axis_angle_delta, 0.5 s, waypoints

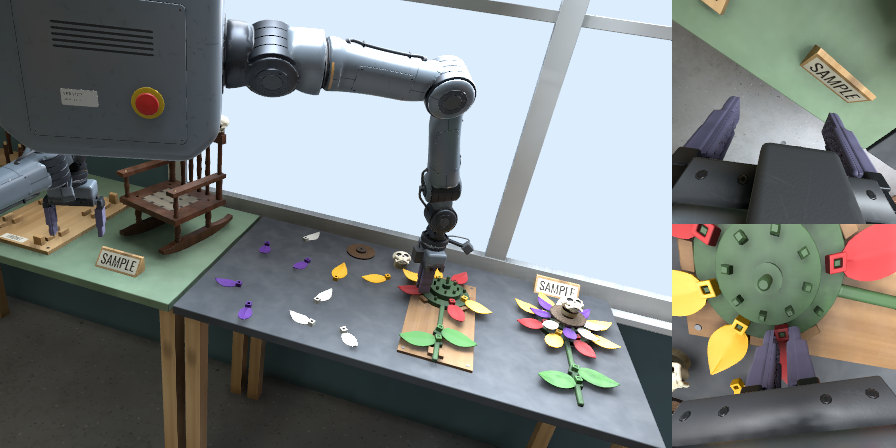R 149 -690 37, 0 0 -100, -100 6 0, 13. L 250 170 123, 0 0 -100, 0 -100 0, 94. Base. Camera -874 -181 739, 87 -21 -45, -17 -98 13

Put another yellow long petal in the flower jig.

right position: 0.0 0.1 0.8; rotation: -0.55 -0.10 0.83 0.1; gripper: 2.8
left position: 0.0 0.0 0.0
base: 0.0 0.0 0.0
